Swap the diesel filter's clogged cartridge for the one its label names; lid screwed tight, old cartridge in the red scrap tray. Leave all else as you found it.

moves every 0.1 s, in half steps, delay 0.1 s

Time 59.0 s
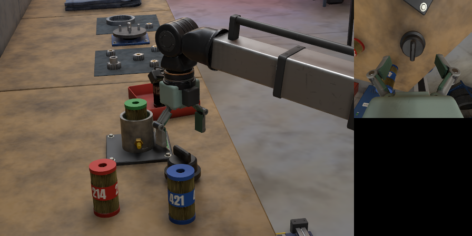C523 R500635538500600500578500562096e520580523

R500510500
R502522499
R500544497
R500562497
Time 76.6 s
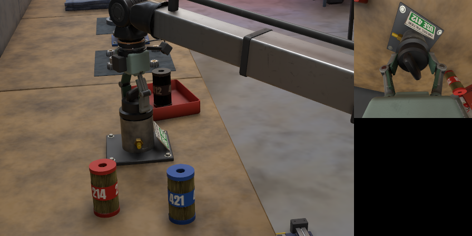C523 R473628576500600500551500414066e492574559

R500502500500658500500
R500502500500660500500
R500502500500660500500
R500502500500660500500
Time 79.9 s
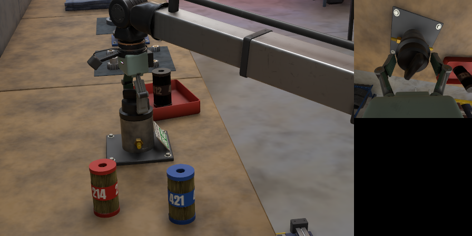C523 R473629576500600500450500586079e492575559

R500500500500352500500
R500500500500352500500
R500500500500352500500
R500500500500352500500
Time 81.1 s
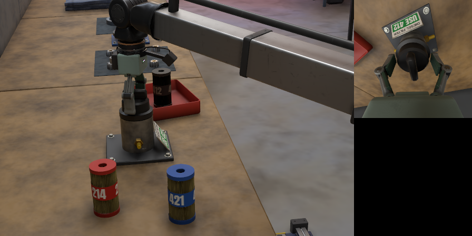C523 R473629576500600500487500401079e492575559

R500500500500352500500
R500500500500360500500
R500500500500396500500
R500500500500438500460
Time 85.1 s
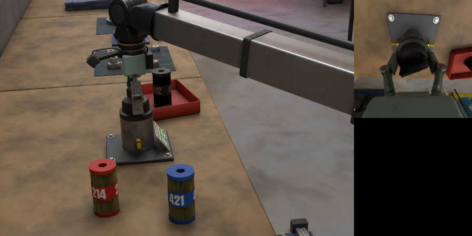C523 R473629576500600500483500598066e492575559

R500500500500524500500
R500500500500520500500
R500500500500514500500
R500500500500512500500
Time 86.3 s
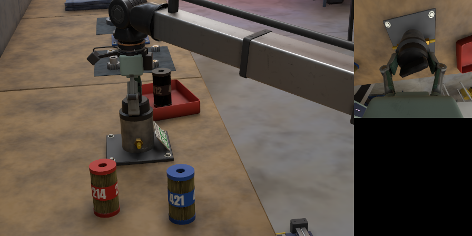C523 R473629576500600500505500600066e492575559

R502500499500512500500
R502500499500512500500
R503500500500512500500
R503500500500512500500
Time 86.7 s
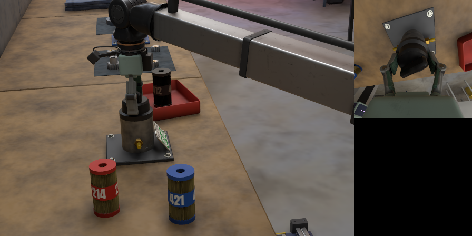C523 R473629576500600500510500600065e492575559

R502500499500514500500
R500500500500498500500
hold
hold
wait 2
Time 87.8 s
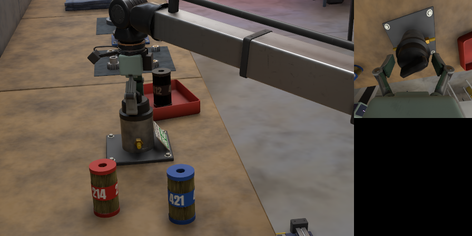C523 R473629576500600500511500599094e492575559

hold
R500496500
R500488500
R500472500
R500450500
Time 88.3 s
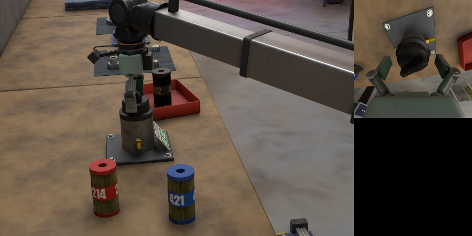C523 R473629576500600500510500599096e492574559

R505428496503500503500
R517412486508500509500
R533402473514500517500
R548402458521500526500
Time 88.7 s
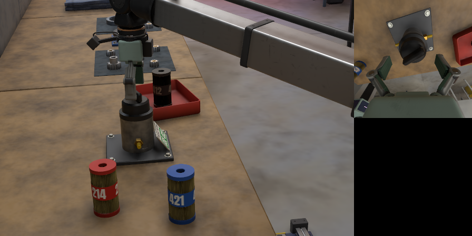C523 R474619575498600501510499599096e493565558

R558406450525500531500
R559418449527500533500
R553434457523500528500
R539452468518500522500
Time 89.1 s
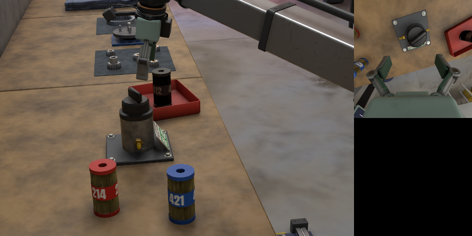C523 R482603568483598514511488599096e510554544

R526470479511500514500
R514484489
hold
hold
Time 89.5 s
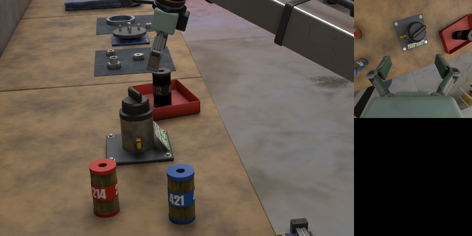C523 R488597564474594522513481597096e521550535

hold
hold
hold
hold
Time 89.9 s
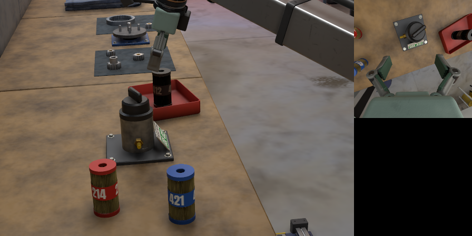C523 R488596564473594522513481597096e521550535

hold
hold
hold
hold
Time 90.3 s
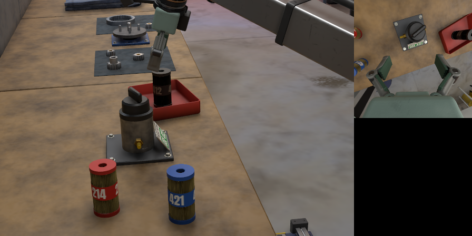C523 R488597564473594522513481597096e521550535

done
